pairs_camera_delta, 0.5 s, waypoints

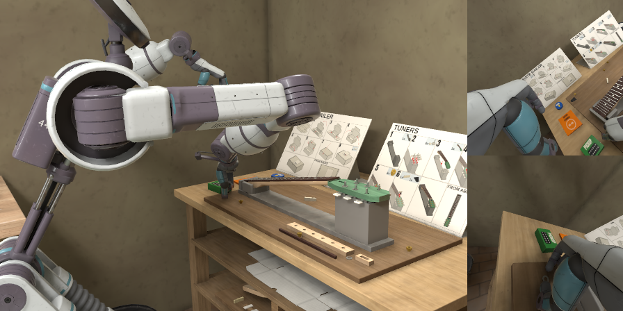R -28 153 1788, 4 97 23, 8 -23 97, 12, tips 24 35 133, 26 81 134, 9 54 92. L -74 -216 1879, 4 97 23, -94 12 -33, 42, tips 21 -16 153, 21 -101 155, 9 -55 92. Base. Camera 566, -4 -97 -23

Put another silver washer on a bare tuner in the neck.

R: position x=+0 y=+3 z=+0 rotation rx=-0.2 ry=+0.0 rz=+0.0 grip=-9 thumb thumb_x=+0 thumb_y=+6 thumb_z=+0 index index_x=+0 index_y=-6 index_z=+1 middle middle_x=+0 middle_y=+1 middle_z=+0 | L: position x=+0 y=+0 z=+0 grip=-1 thumb thumb_x=+0 thumb_y=+0 thumb_z=+0 index index_x=+0 index_y=+1 index_z=+0 middle middle_x=+0 middle_y=+0 middle_z=+0 | base forward=+0 left=+0 turn_left=+0.0
